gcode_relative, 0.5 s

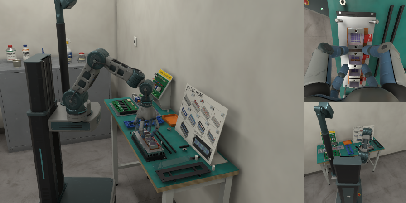R 472 -245 77, 1 0 -100, 91 -41 1, 52, tips 0 -35 157, 37 0 157, 0 36 157, -37 0 157. Base. Camera 448 -1642 792, 4 93 -36, 100 -3 3

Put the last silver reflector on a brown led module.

G91 G1 X0.3 Y-0.2 Z-5.5 A0.0 B0.0 C0.0 S54.1
M100 (thumb) 0.0 -4.4 0.7
M100 (index) 7.0 1.0 1.6
M100 (middle) 0.0 5.4 1.0
M100 (ring) -6.9 1.0 1.6
